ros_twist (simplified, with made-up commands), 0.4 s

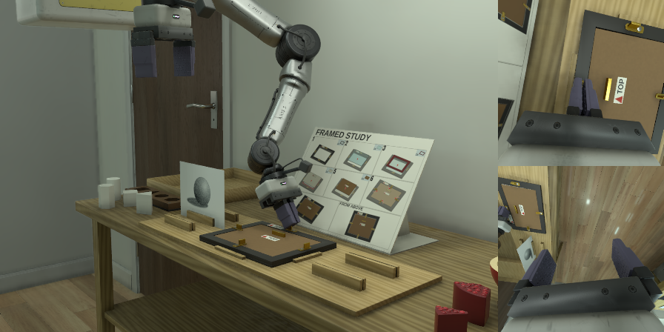R 506 -73 1150, 1 3 -100, 39 -92 -2, 94. L 405 309 799, 56 3 -83, 5 -100 0, 3. Base. Camera 1354 -549 1140, -78 60 -16, 61 79 0

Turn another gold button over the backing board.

right_twist: {linear: {x: 0.000, y: 0.000, z: 0.000}, angular: {x: 0.00, y: 0.00, z: 0.00}}
right_gripper: {position: 0.094}
left_twist: {linear: {x: 0.002, y: -0.005, z: 0.000}, angular: {x: 0.00, y: 0.00, z: 0.41}}
left_gripper: {position: 0.000}
cmd_vel: {linear: {x: 0.000, y: 0.000}, angular: {z: 0.000}}
